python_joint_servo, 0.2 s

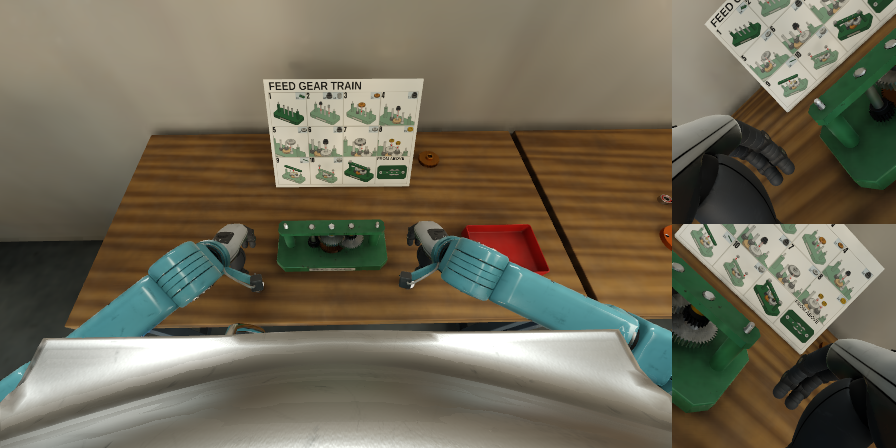R joints 10 45 -53 130 0 -80 66, 325 -182 141, 0 0 -100, 100 -2 0, 52, tips 15 13 124, 24 80 125, 7 80 125. L joints -2 38 -38 131 -3 -78 53, 325 191 141, 1 0 -100, -100 -3 -1, 52, tips 15 -14 124, 24 -80 125, 6 -80 125. Torso joints 517. Base. Camera 86 -1 697, 50 -1 -87, -1 -100 0
right.servo_j([0.177, 0.779, -0.926, 2.268, -0.008, -1.393, 1.147])
right.gripper.move(0.052)
right.move_thumb(0.015, 0.013, 0.124)
right.move_index(0.024, 0.080, 0.125)
right.move_middle(0.007, 0.080, 0.125)
left.servo_j([-0.042, 0.659, -0.658, 2.279, -0.047, -1.366, 0.926])
left.gripper.move(0.052)
left.move_thumb(0.015, -0.014, 0.124)
left.move_index(0.024, -0.080, 0.125)
left.move_middle(0.006, -0.080, 0.125)
torso.move(0.517)
base.move(0.000, 0.000, 0.000)

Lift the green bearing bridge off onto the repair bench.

right.servo_j([0.307, 0.659, -0.915, 2.223, 0.074, -1.497, 1.064])
left.servo_j([0.113, 0.549, -0.681, 2.238, 0.008, -1.483, 0.852])
left.move_thumb(0.015, -0.013, 0.124)
